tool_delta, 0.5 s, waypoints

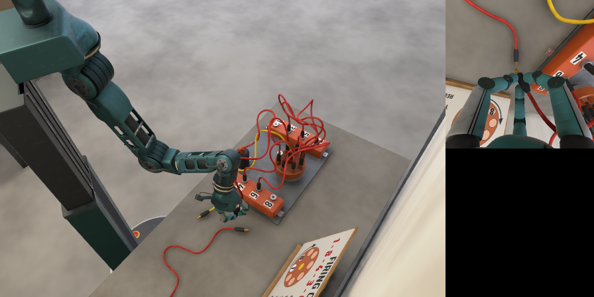R -38 1054 581, 23 97 4, 60 -18 78, 13, tips 0 -12 152, 14 8 151, -13 8 150. Base. Camera 1180, -6 77 64, 100 8 0

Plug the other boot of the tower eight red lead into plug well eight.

R448611519439504483487t500505498i482489489m517490489 B500500500
